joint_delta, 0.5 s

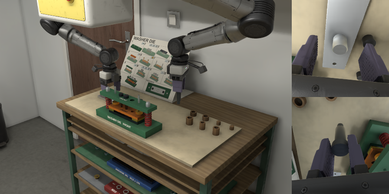R joints 65 42 -114 122 49 -69 -19, 314 -169 178, 1 0 -100, -93 -36 -1, 25. L joints 28 49 -85 110 35 -67 -21, 284 228 70, 0 0 -100, 100 -2 0, 66. Torso joints 590. Base. Camera -620 -875 635, 66 64 -39, 69 -73 -1

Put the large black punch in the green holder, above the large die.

R430366564641476291844490 B500500500
